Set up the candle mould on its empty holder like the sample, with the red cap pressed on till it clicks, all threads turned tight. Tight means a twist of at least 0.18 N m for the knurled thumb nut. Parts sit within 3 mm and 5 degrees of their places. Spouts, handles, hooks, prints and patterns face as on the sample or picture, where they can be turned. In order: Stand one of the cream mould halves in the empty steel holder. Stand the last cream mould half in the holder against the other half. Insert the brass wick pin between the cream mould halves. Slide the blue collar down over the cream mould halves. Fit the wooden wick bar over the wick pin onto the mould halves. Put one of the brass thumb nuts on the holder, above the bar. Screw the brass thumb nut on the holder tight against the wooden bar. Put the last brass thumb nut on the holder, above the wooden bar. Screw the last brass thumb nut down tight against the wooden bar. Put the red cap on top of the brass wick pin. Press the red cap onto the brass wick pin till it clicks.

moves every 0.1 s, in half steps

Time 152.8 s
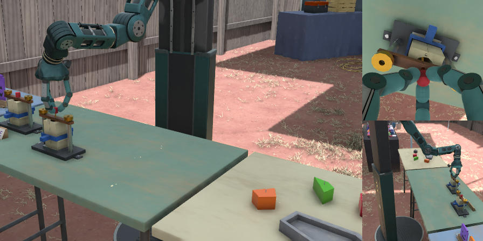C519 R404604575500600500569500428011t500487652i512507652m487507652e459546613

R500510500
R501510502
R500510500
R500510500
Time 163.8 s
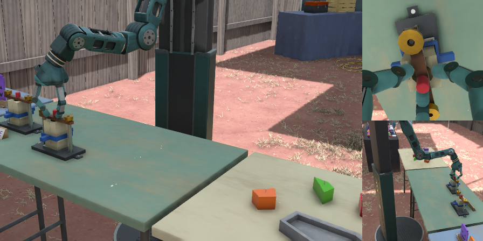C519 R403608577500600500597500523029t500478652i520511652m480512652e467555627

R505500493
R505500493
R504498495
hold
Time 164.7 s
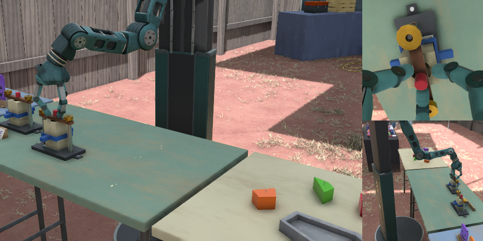C519 R404607577500600500597500523029t500478652i520511652m480512652e467555627

R498496505
R496498502
hold
R498500501
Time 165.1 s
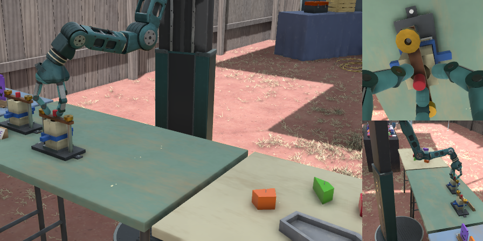C519 R403607577500600500597500523029t500478652i520511652m480512652e467555628

R498500501
hold
R498500501
hold
R498500501
hold
R498500501
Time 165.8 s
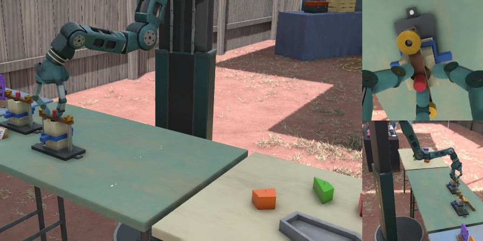C519 R403607578500600500597500523029t500478652i520511652m480512652e467555628

hold
hold
Rm501499500
hold
R502500499
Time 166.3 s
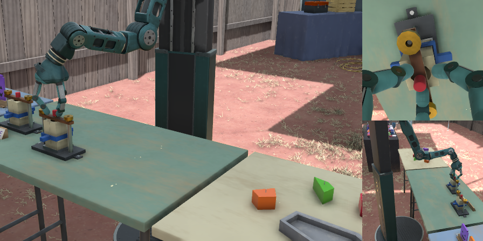C519 R403607578500600500597500523030t500477652i520511652m479512653e467555628

Rm502499500
R502500499
R504500498
R505500497
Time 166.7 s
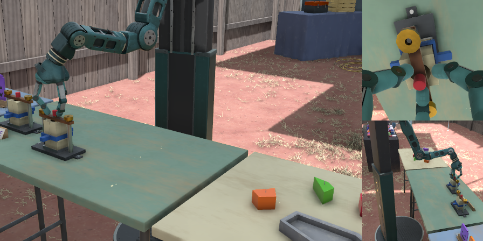C519 R404607577500600500597500523029t500477652i520511652m481511653e467555628

R507500496
R505500497
Rm499500500
hold
hold
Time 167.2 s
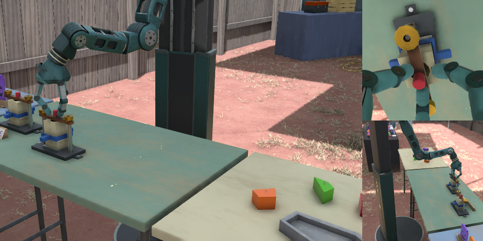C519 R404607577500600500597500523029t500477652i520511652m481511653e468555628

R501500493499534498500
R501502488499570498500
R499500489500586500500
R497500495501582502500
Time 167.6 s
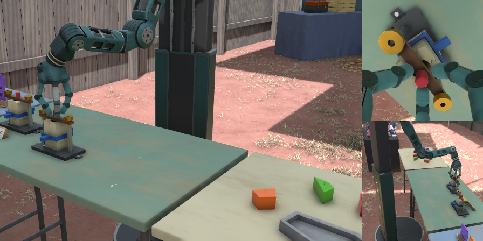C519 R404607575500600500597500477029t500477652i520511652m480511653e465553622

R499500498501554502500
R500500500
hold
hold
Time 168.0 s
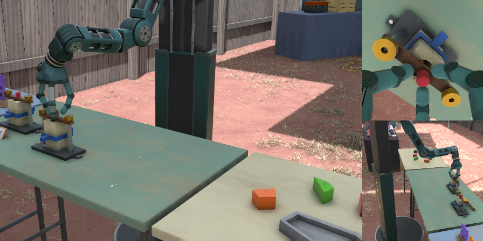C519 R404607575500600500592500462029t500477652i520511652m480511653e463551619

R500500500499540498500
R500500500499580498500
R499498498502598499500
R499500498502600499500
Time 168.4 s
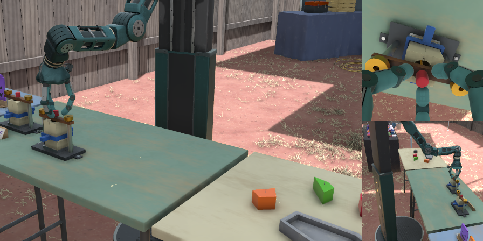C519 R404607575500600500560500420029t500477652i520511652m480511653e458546613

R499500498502602499500
R498498501500594500500
R499498503500560500500
R499498503500524500500
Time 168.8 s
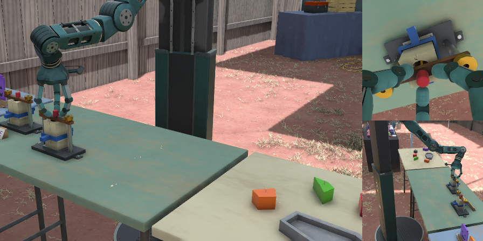C519 R404607575500600500510500400029t500477652i520511652m480511653e450537606

R500500500
hold
hold
hold
hold
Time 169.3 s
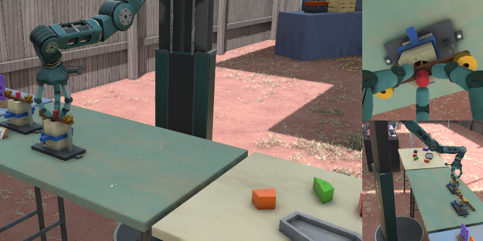C519 R404607575500600500509500400029t500477652i520511652m480511653e449536606

R496500500
R491500500
R489500501
R492500502
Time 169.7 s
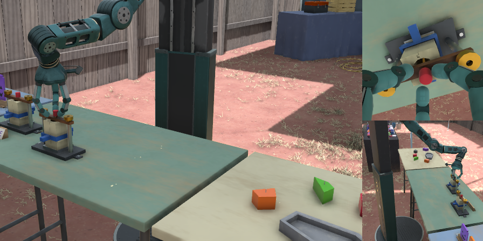C519 R403607575500600500509500400029t500477652i520511652m480511653e448535605

R494498501
R496500502
R498500501
R498500501
hold
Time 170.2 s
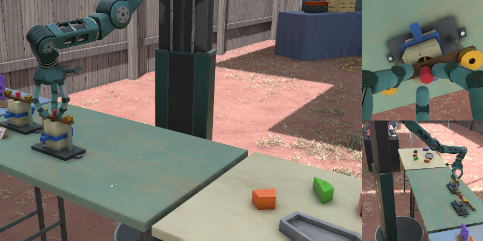C519 R402607576500600500510500400029t500477652i520512652m480511653e447535605

R498500501
R498500501
R496500502
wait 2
Ri498499500
hold
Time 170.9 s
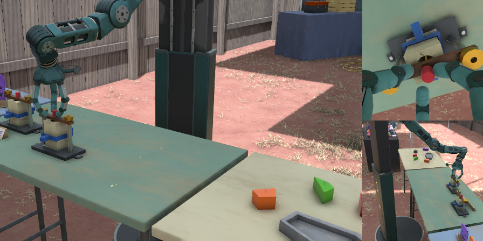C519 R401607576500600500510500400030t500477652i521512653m480511653e447534605

hold
Ri497498499
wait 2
R499498503i497498499
hold
Ri496498499
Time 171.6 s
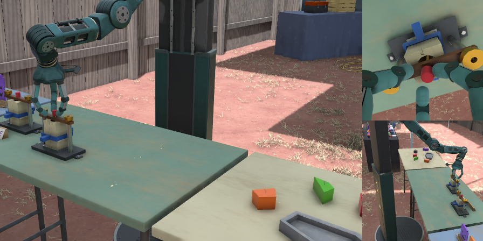C519 R401607576500600500509500400029t500477652i520512653m480511653e447535606

hold
hold
Ri497498498
R500500500
R504500498
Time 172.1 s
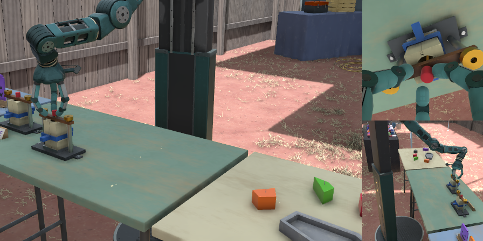C519 R402607576500600500509500400029t500477652i520511652m480511653e447535606

R506502499498500496500
R509502500495500491500
R509502500493484490500i499500500
R506502499494456497500i502501501
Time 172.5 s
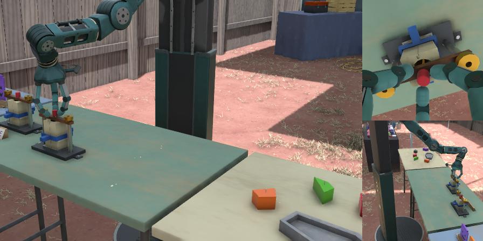C519 R403607576505600496517495402027t500477652i518510651m480511653e448536607

R504502500496430500500
R502500499495416503500
R500500500496414505500
R501500502496418505500
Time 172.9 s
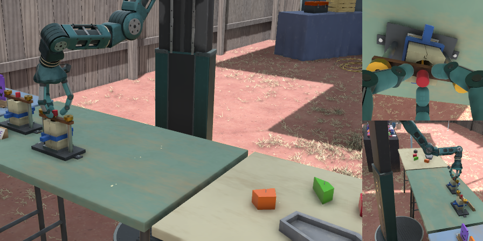C519 R403607576505600496569494427029t500477652i519511652m480511653e456545613

R501500502497438504500
R500500500498468501500
hold
hold
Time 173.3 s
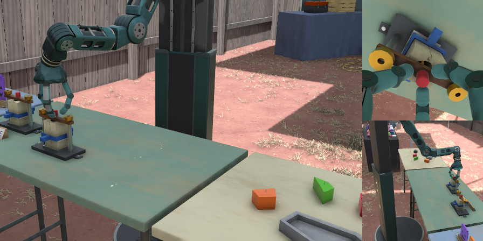C519 R403607576506600497582493444029t500477652i519511652m480511653e459548617

hold
Rt500505500i496498500m505497500
hold
Rt500505500i496498500m505497500
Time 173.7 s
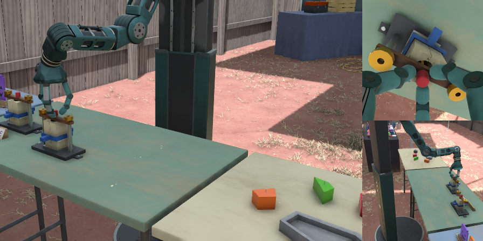C519 R404607576506600496582493443021t500482652i517510652m484509653e459548617

Rt500505500i496498500m505497499
Rt500505500i496498500m505497500
Rt500505500i496498500m505497500
Rt500501500i499500500m501499500
Rt500505497i494497497m506497496
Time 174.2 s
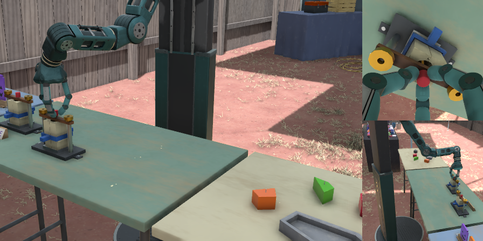C519 R403607576506600496582493443014t500485653i514508653m487507654e459548617

Rt500509495i489494494m511494493
Rt500511494i486492492m514492491
hold
hold
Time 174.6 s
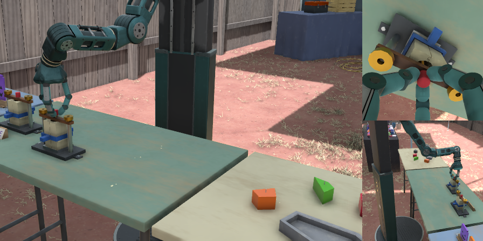C519 R404607576506600497582493443011t500487652i513508652m489507652e459548617

hold
R500498500501500502500
R502496499502500504500
R501498497505500504500
R501500497505500506500
